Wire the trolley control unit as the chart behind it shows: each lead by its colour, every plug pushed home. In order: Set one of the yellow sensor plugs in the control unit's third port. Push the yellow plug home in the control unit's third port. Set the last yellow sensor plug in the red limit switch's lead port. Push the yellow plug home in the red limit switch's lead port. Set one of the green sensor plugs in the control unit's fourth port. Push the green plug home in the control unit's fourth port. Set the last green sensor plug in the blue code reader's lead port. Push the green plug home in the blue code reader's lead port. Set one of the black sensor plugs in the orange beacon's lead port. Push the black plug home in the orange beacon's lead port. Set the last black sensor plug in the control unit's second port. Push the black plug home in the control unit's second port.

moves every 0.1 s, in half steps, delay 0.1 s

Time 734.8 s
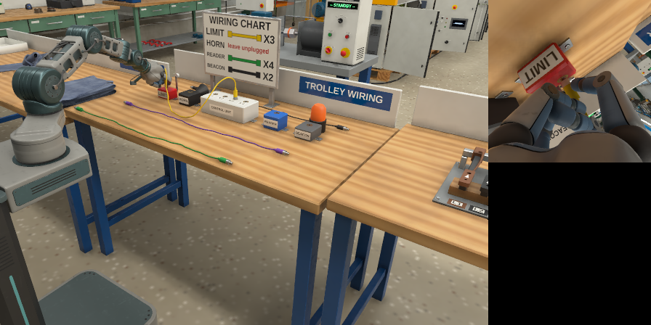C528 R404640722536561570523421557000t500521629i518500655m500481596r480500657e358571615

Rt500513485i502500501r502500501
Rt500509490i500500502
R503500500t500507492m500495502
Rt500506493i499500501m500494501
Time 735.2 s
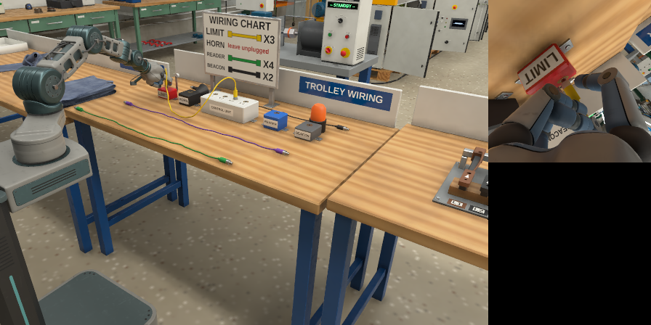C528 R404640723536561570523421557000t500523627i523500656m500482595r477500657e358571615

hold
Rt500506493
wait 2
R500492500503502500500
R500482500508502500500
R500474500515502498500m500495502
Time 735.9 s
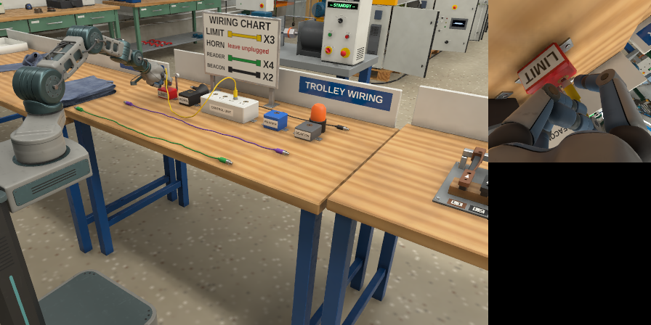C528 R405640723536561571523421556000t500522627i523500657m500482595r478500657e358570615

R500472500520504496500
R500476500515504498500
R500484500510502498500
R503492500
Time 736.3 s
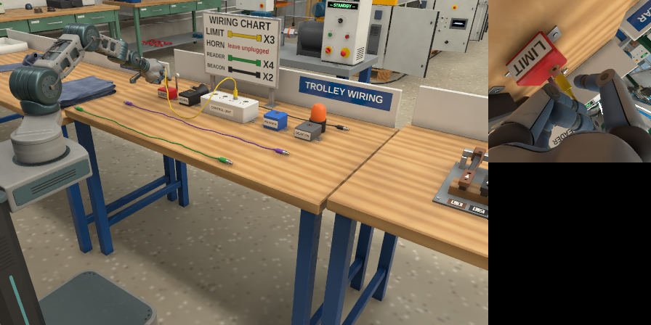C528 R405634723539552576523414546000t500522627i523500657m500482595r478500657e356568613

hold
hold
hold
Ri490500500r510500500
hold
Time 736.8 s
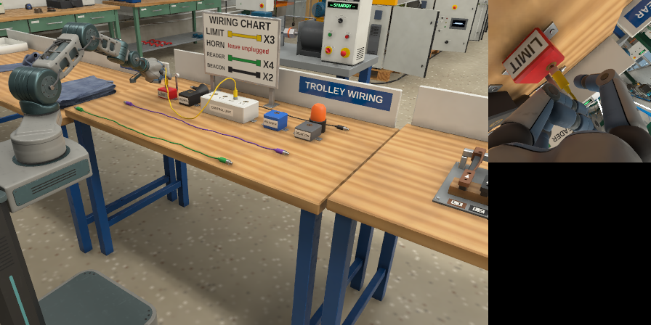C528 R405633723539550577523413544000t500522627i523500657m500482595r478500657e356568613

Ri490500500r510500500
Ri493500500r506500500
Rr508500499
Ri496500500r510500498
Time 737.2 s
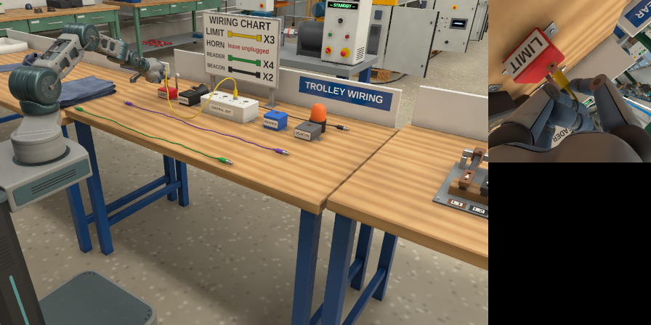C528 R405633723539550577523413544000t500522627i512500658m500482595r488500658e356568613

Ri494500499r511500497
Ri491500497r512500495
Ri488500494r511500493
Ri486500492r505500496
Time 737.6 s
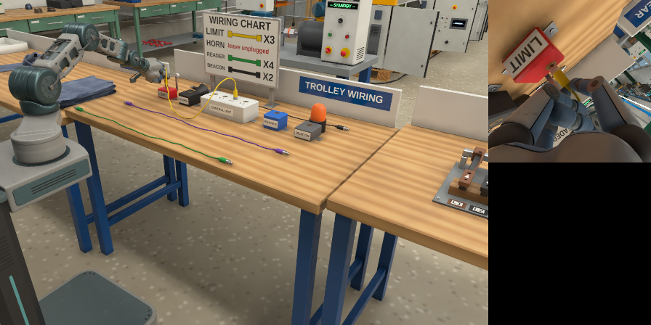C528 R405633723539550577523413544000t500522627i513500660m500482595r490500660e356567613

Rr501500497
hold
hold
R500500500
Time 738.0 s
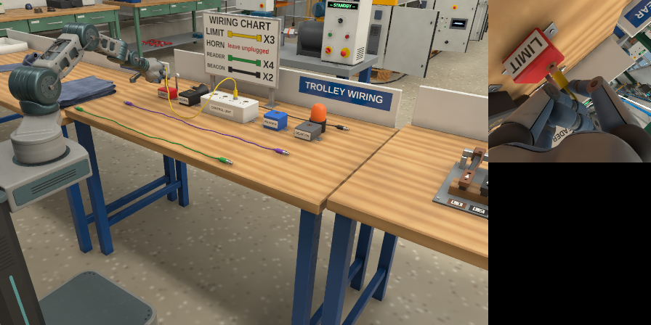C528 R405633723539550577523413544000t500522627i509500658m500482595r486500659e356568613

hold
R500504503
R502508504
R502514504
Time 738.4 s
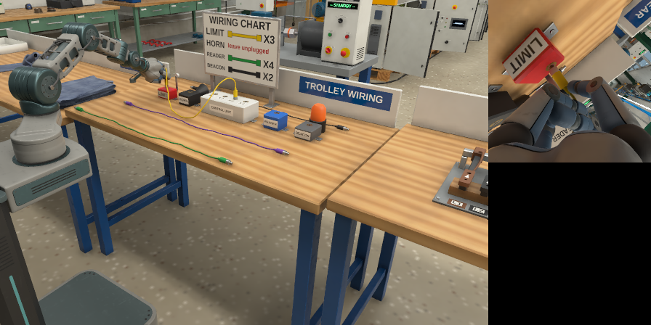C528 R405633723539550577523413544000t500522627i508500657m500482595r486500659e356568613

R501520501
R500526500
R499532499
R499538499i505500503r507500498
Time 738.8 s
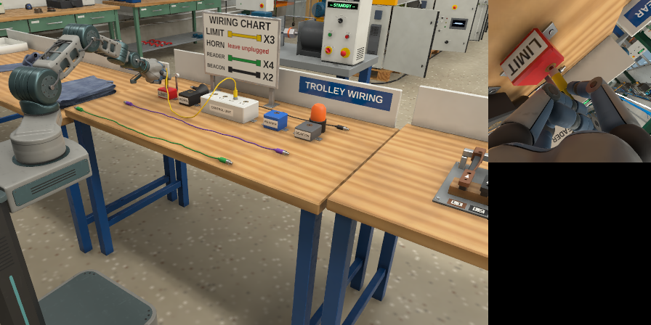C528 R405634724540548578522413543000t500522627i506500656m500482595r484500659e356569614

R498542496i508500504
R498542496i511500505
Ri511500505
Ri507500503
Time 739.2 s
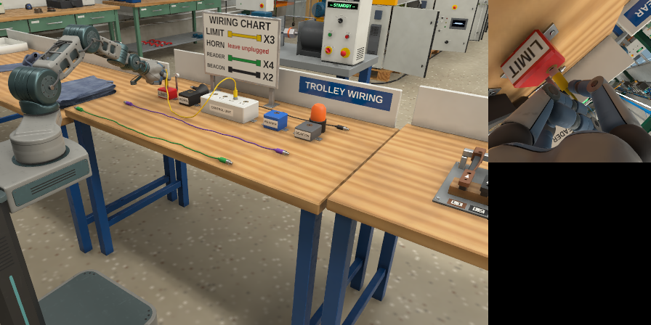C528 R405635723540548578522412542000t500522627i512500658m500482595r487500659e357570614

Ri495500498
Ri493500497r506500498
hold
Ri496500498r507500497
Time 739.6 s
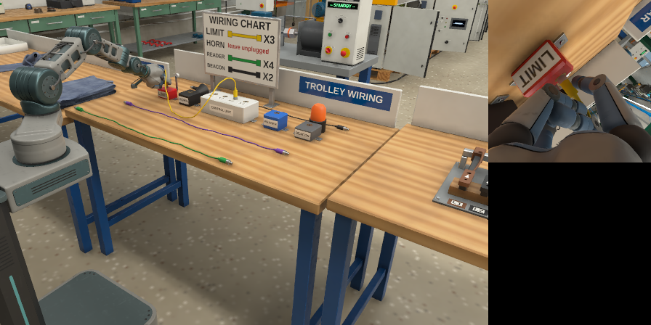C528 R405639723539550577523413544000t500522627i517500661m500482595r486500660e357571615

Ri510500499r495500500
Rr491500500
Ri510500500r490500500
Ri502500498
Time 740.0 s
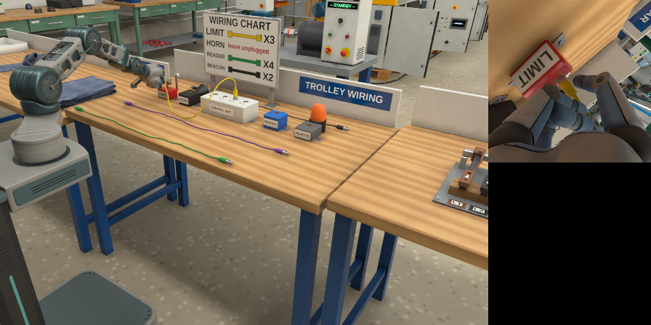C528 R405639723539550577523413544000t500522627i523500660m500482595r482500660e357571615

Ri497500498r499500499
Ri496500498r502500499
Ri497500499r502500498
hold
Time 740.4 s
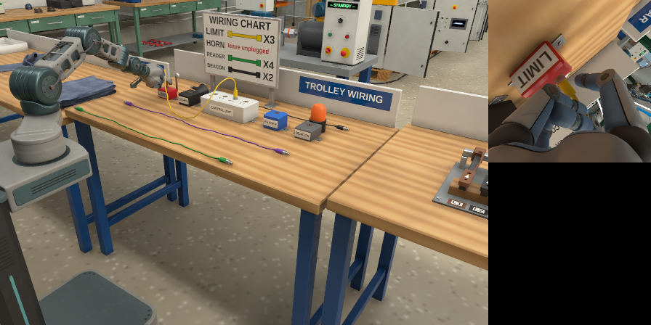C528 R405639723539550577523413544000t500522627i524500658m500482595r477500660e357571614

hold
hold
R489496479
R474490457
R451478430502500507500
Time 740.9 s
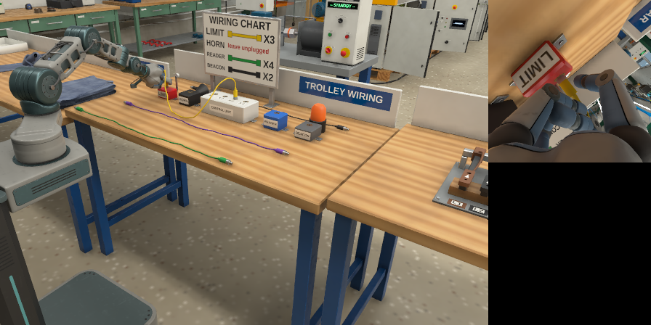C528 R404639722539550577523413544000t500522627i523500658m500482595r478500658e356570614

R436470413505502518500e457424435
R433466413509504541500e472426427
R436468425514506562500
R442472436511508573500
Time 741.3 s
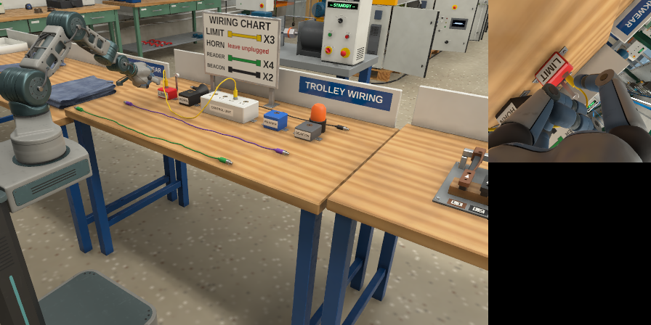C528 R392633705533552579536416540000t500522627i523500658m500482595r478500658e349555601

R441476443507510575500
R437478444500512574500
R437482444496512575500
R434488444490514575500
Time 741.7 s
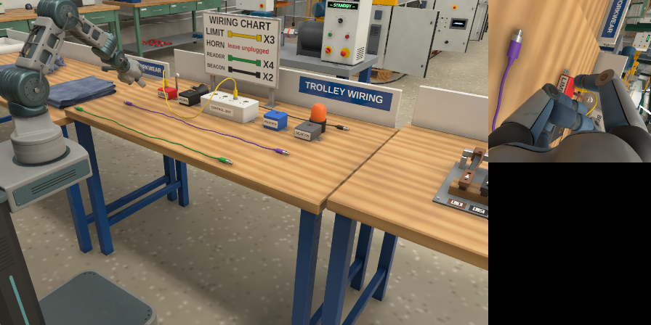C528 R379628692510559580577444531000t500522627i522500658m500482595r478500658e350545589

R430492446484514573500
R429498447479516570500
R430504449473520568500
R430510452467522565500
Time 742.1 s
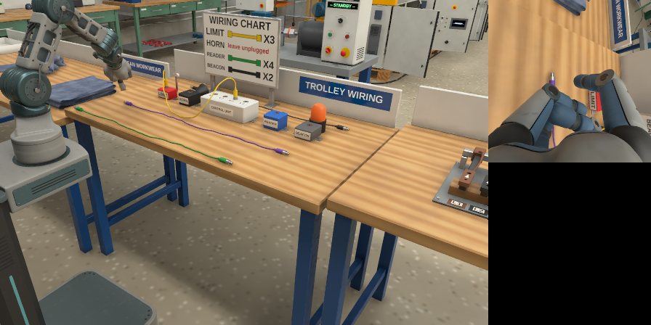C528 R364626680486565574597493524000t500522627i522500658m500482595r478500658e350539583

R429516456463522564500
R432524459458524560500
R436528463455528554500
R438534467451530547500
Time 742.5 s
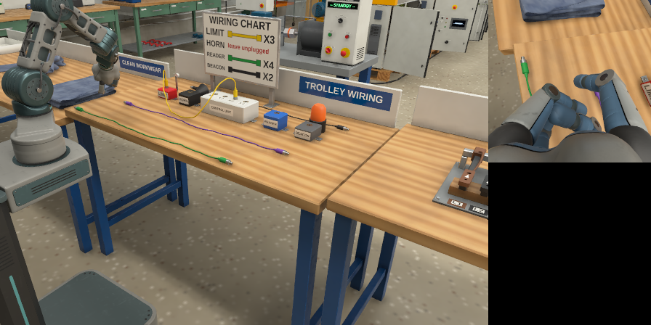C528 R348630670466572560591541502000t500522627i522500658m500482595r478500658e351538582

R444540472449530543500
R450548481452528534500
R453554489459526527500
R460550496475516515500e494528533
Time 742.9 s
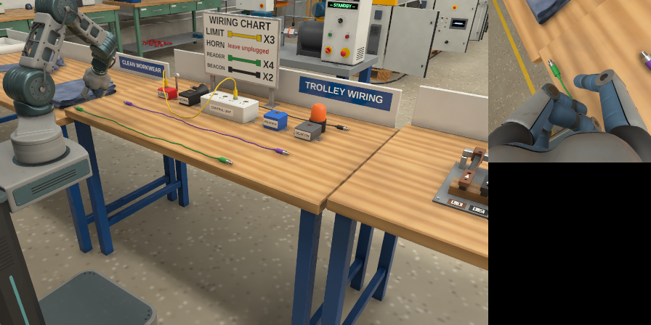C528 R336638664454578542571560465000t500522627i522500658m500482595r478500658e351541588

R475538501489506506500e491524522
R490520502e496512510
R499506501
hold
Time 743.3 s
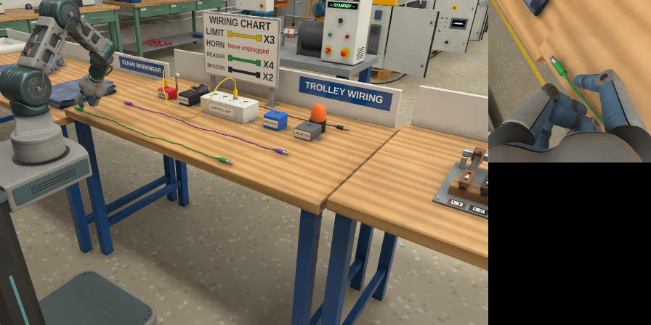C528 R330647663451580535564560452000t500522627i522500658m500482595r478500658e351546593

hold
Ri495500500r504500500
hold
hold
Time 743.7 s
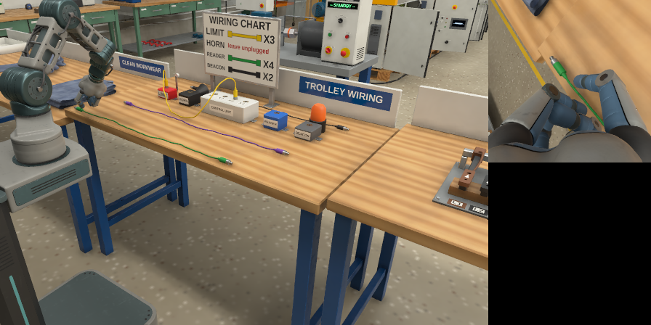C528 R330647663452580536564560452000t500522627i522500658m500482595r479500658e351546593

hold
hold
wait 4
R489502506
R478502512
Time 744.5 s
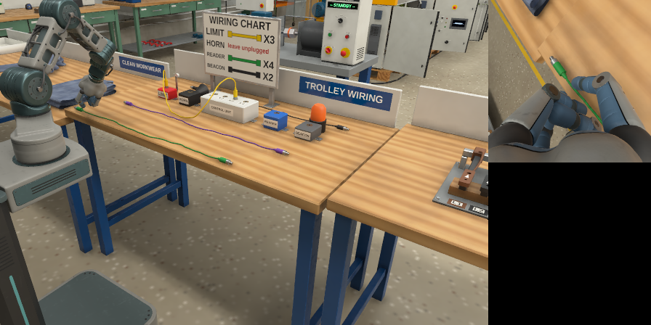C528 R330647663452580536564560452000t500522627i518500658m500482595r482500658e351546593

R465506520
R458512524
R460518526
R467522521
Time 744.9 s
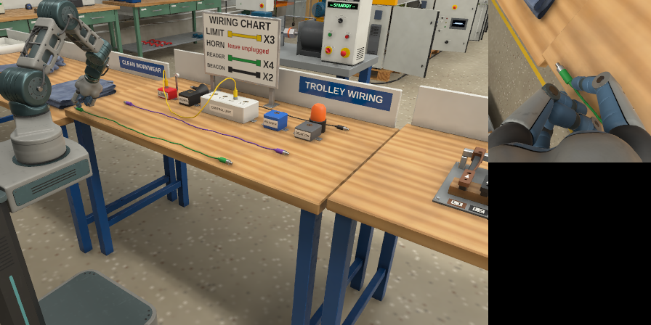C528 R323648667451580535564560452000t500522627i518500658m500482595r482500658e347548596

R478522515
R486522509
R494518503
R499512499
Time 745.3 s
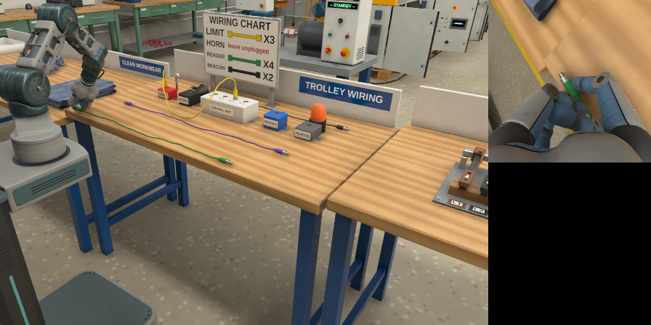C528 R318653671451580535564560452000t500522627i518500658m500482595r482500658e345551600

R500506500
Ri501500500
Rr500500499
Ri502500500
Ri489500497r510500498
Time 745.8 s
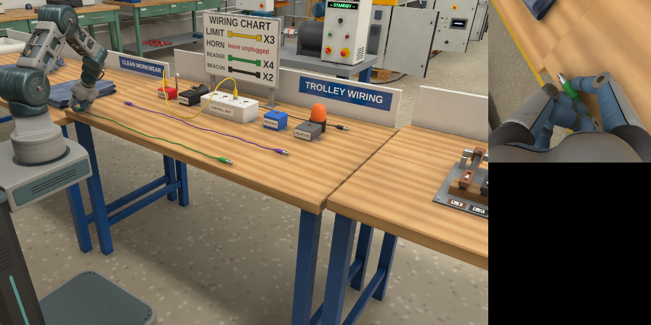C528 R318654671451580536564560453000t500522627i517500657m500482595r482500658e345552600

Ri480500489r521500489
Rr518500489
Rr516501490
Rr516501491
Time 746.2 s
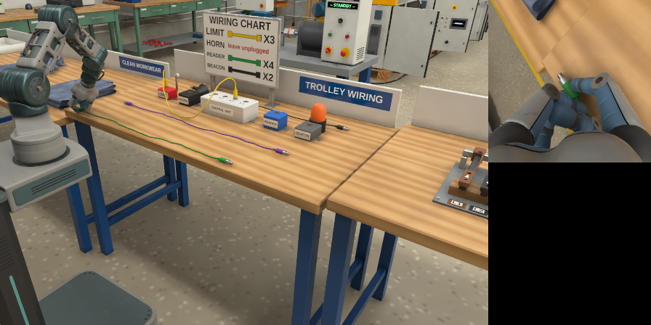C528 R318654671451580536564560453000t500522627i514500656m500482595r485500657e345552600

Ri484500491r516501491
Rr516501491
Rr516501492
Rr516501492
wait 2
R500496497
R500490497
R501480499
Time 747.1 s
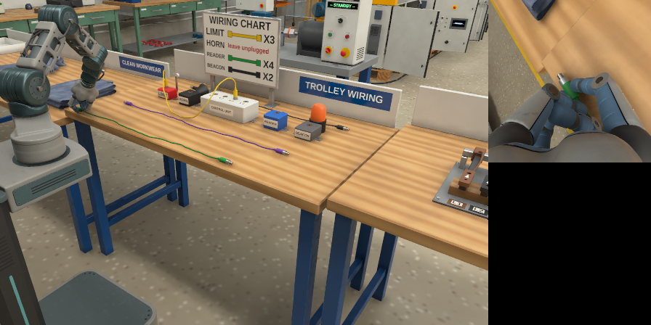C528 R318654671452580536564560452000t500522627i514500656m500482595r485500657e345552600

R500474500
R500476500
R500482500
R501488501
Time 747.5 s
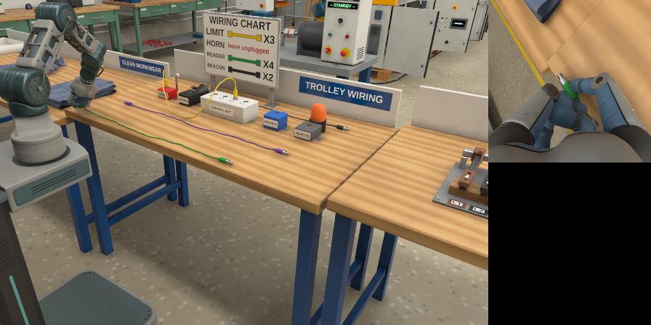C528 R317649671452580536564560452000t500522627i514500656m500482595r485500657e344549598

hold
R500500500
hold
Ri488500496r512500497
Ri480500488r520500488
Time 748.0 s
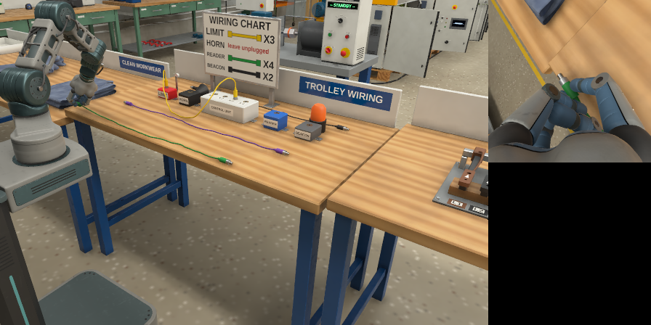C528 R318648671452580536564560452000t500522627i514500656m500482595r485500657e344549598

hold
Rr521500487
hold
hold
hold
